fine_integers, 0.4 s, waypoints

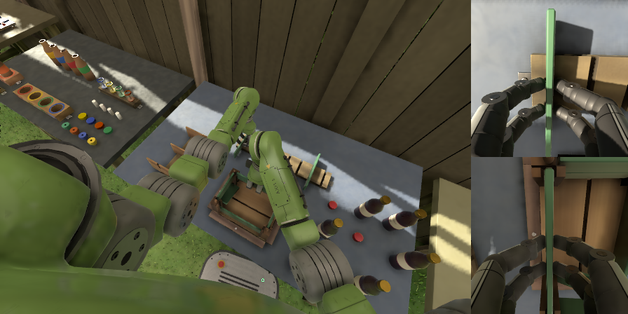R 416 40 97, -1 -1 -100, -98 18 1, 1, tips 19 -9 146, 18 9 146, -18 8 146, -18 -9 145. L 636 161 40, 0 0 -100, -20 -98 0, 8, tips 19 11 147, 18 -12 147, -18 -12 147, -18 13 147. Base. Camera 98 22 800, 49 16 -85, 32 -95 0
41553,3987,9731,20061,-23956,-14,149,1869,-854,14592,1842,894,14604,-1842,816,14576,-1842,-942,14548,63622,16064,3989,-31241,3131,-9,758,1850,1136,14697,1842,-1222,14705,-1842,-1168,14700,-1842,1261,14654,0,0,0

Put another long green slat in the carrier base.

41546,3884,4530,20099,-24016,-71,27,1867,297,14090,1842,-805,13754,-1842,-834,13776,-1842,608,13798,63627,16030,3899,-31242,3125,5,0,1850,68,14317,1842,270,14120,-1842,304,14117,-1842,-39,14148,8,1,1
